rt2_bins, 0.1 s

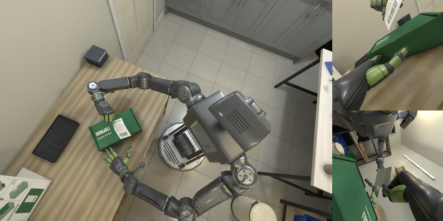R 464 -318 1023, 35 72 -60, -41 70 59, 0, tips 32 58 114, 19 38 119, 6 46 62, -10 43 56, -22 42 50. L 521 -138 864, -1 -27 -96, -30 92 -25, 73, tips 110 -59 58, 27 -144 96, 4 -151 104, -18 -145 97, -40 -123 85. Base. Camera 362 -26 1885, -23 -23 -94, -86 51 9

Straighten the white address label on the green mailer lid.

0 128 125 127 126 121 127 253 128 128 128 128 128 128 128 128 128 128 128 128 128 128 128 131 124 128 128 129 126 58 129 129 128 128 128 128 129 128 128 128 128 128 128 128 128 128 128 128
